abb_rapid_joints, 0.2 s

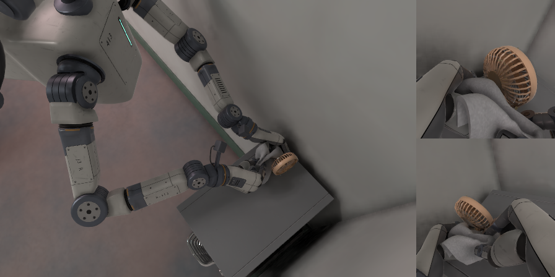R joints 9 57 -27 107 28 -29 95, 508 -211 70, 40 67 -62, 86 -51 0, 0, tips 15 36 125, 16 55 126, 6 45 63, -10 43 56, -22 42 51. L joints 47 -10 -74 49 165 39 -49, 567 -192 16, 34 -69 -64, -92 -39 -7, 22, tips 15 -21 124, 15 -72 126, 6 -45 63, -10 -43 56, -22 -41 51. Torso joints 378. Camera 440 -467 855, -12 38 -92, 99 13 -7
T_ROB_R: MoveAbsJ [9.1,57.4,-27.3,107.2,28.4,-28.8,94.6], vmax, fine, tool0;
T_ROB_R: g_MoveTo 0.0;
T_ROB_R: Set_thumb [15.1,36.1,125.3];
T_ROB_R: Set_index [16.2,54.7,126.5];
T_ROB_R: Set_middle [6.2,44.8,62.8];
T_ROB_R: Set_ring [-10.5,42.9,55.8];
T_ROB_R: Set_little [-22.0,42.0,50.8];
T_ROB_L: MoveAbsJ [47.4,-10.2,-73.6,49.5,164.9,38.5,-48.6], vmax, fine, tool0;
T_ROB_L: g_MoveTo 22.1;
T_ROB_L: Set_thumb [14.9,-21.2,124.5];
T_ROB_L: Set_index [14.7,-71.7,125.5];
T_ROB_L: Set_middle [6.4,-44.9,62.8];
T_ROB_L: Set_ring [-10.5,-42.6,55.8];
T_ROB_L: Set_little [-21.9,-41.5,51.2];
Set_torso [378.3];

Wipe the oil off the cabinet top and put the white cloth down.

T_ROB_R: MoveAbsJ [7.2,54.7,-26.3,105.9,25.4,-27.8,95.6], vmax, fine, tool0;
T_ROB_R: Set_thumb [20.3,79.1,101.9];
T_ROB_R: Set_index [25.1,12.8,100.5];
T_ROB_R: Set_middle [6.2,44.6,62.5];
T_ROB_R: Set_ring [-10.7,43.2,55.6];
T_ROB_R: Set_little [-21.6,42.0,50.8];
T_ROB_L: MoveAbsJ [47.4,-10.3,-73.6,49.3,164.8,38.5,-48.6], vmax, fine, tool0;
T_ROB_L: g_MoveTo 7.1;
T_ROB_L: Set_thumb [17.8,-55.6,113.0];
T_ROB_L: Set_index [19.7,-38.8,113.2];
T_ROB_L: Set_middle [6.4,-44.9,62.7];
T_ROB_L: Set_ring [-10.7,-42.8,55.4];
T_ROB_L: Set_little [-21.1,-40.6,52.0];
